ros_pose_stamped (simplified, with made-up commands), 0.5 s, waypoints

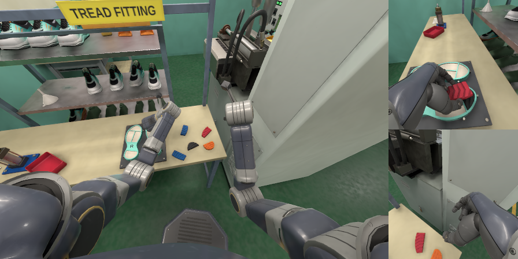R 539 -114 1074, 41 28 -87, 55 -83 -1, 32, tips 15 14 124, 15 80 126, 6 43 74, -10 40 66, -22 39 59. L 576 324 918, 45 27 -85, 51 -86 -1, 22, tips 15 -21 125, 15 -72 126, 7 -44 73, -10 -40 64, -21 -39 58. Base. Camera 109 9 1505, 61 7 -79, 12 -99 0
right_pose: {position: {x: 0.5392, y: -0.1138, z: 1.0742}, orientation: {x: -0.925, y: -0.279, z: -0.248, w: 0.078}}
right_gripper: {position: 0.0324}
right_thumb: {thumb_x: 0.0147, thumb_y: 0.0141, thumb_z: 0.1243}
right_index: {index_x: 0.0151, index_y: 0.0796, index_z: 0.1256}
right_middle: {middle_x: 0.0063, middle_y: 0.0434, middle_z: 0.0741}
right_ring: {ring_x: -0.0098, ring_y: 0.0399, ring_z: 0.0657}
right_little: {little_x: -0.0216, little_y: 0.0389, little_z: 0.0593}
left_pose: {position: {x: 0.5759, y: 0.3244, z: 0.9184}, orientation: {x: -0.929, y: -0.253, z: -0.261, w: 0.074}}
left_gripper: {position: 0.0224}
left_thumb: {thumb_x: 0.0152, thumb_y: -0.0206, thumb_z: 0.1246}
left_index: {index_x: 0.0151, index_y: -0.0725, index_z: 0.1258}
left_middle: {middle_x: 0.0065, middle_y: -0.0435, middle_z: 0.0727}
left_ring: {ring_x: -0.0097, ring_y: -0.0400, ring_z: 0.0644}
left_little: {little_x: -0.0209, little_y: -0.0394, little_z: 0.0580}
base: {forward: 0.0000, left: 0.0000, turn_left: 0.000}

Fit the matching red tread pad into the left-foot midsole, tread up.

right_pose: {position: {x: 0.5392, y: -0.1139, z: 1.0743}, orientation: {x: -0.925, y: -0.279, z: -0.248, w: 0.078}}
right_gripper: {position: 0.0327}
right_thumb: {thumb_x: 0.0148, thumb_y: 0.0139, thumb_z: 0.1243}
right_index: {index_x: 0.0152, index_y: 0.0798, index_z: 0.1256}
right_middle: {middle_x: 0.0063, middle_y: 0.0434, middle_z: 0.0742}
right_little: {little_x: -0.0214, little_y: 0.0390, little_z: 0.0590}
left_pose: {position: {x: 0.5660, y: 0.2944, z: 0.8804}, orientation: {x: -0.930, y: -0.249, z: -0.261, w: 0.073}}
left_gripper: {position: 0.0199}
left_thumb: {thumb_x: 0.0152, thumb_y: -0.0216, thumb_z: 0.1245}
left_index: {index_x: 0.0151, index_y: -0.0703, index_z: 0.1255}
left_middle: {middle_x: 0.0064, middle_y: -0.0435, middle_z: 0.0733}
left_ring: {ring_x: -0.0098, ring_y: -0.0401, ring_z: 0.0643}
left_little: {little_x: -0.0206, little_y: -0.0394, little_z: 0.0579}
